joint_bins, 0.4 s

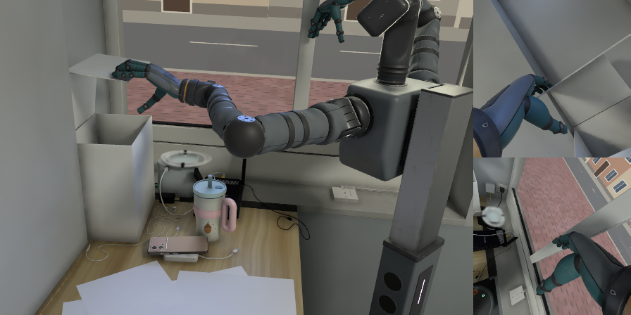R joints 154 36 -95 93 112 -99 58, 359 -108 557, 0 0 -100, 100 0 0, 96, tips 15 -12 123, 21 106 124, 4 106 125, -13 107 122, -28 104 102. L joints 51 93 -47 121 -4 -72 90, 473 492 434, 63 60 -49, -36 -34 -87, 93, tips 16 6 124, 21 -101 125, 4 -101 125, -13 -100 122, -28 -99 105. Torso joints 728. Camera -508 961 712, 70 -59 -39, -63 -77 4

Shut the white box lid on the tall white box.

128 128 128 128 128 128 128 255 128 128 128 128 128 128 128 128 128 128 128 128 128 128 128 89 118 87 140 26 80 191 243 128 128 128 128 128 128 128 128 128 128 128 128 128 128 128 128
